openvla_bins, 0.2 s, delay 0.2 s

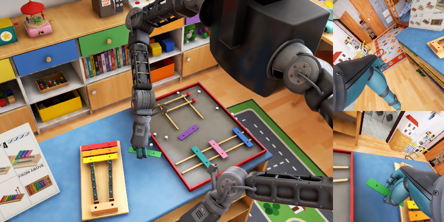R -89 162 1383, 2 63 77, -21 76 -62, 22, tips 15 28 124, 24 65 125, 7 65 125, -10 42 56. L 67 346 973, -1 71 71, 86 -35 36, 96, tips 15 12 123, 21 -106 124, 4 -106 125, -13 -107 122. Camera 1171, 1 -71 -71

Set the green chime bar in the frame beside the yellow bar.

91 133 120 131 114 111 19 128 128 128 128 128 128 128 128 128 128 128 128 128 128 128 128 128 128 255 128 128 128 128 128 128 128 128 128 128 128 128
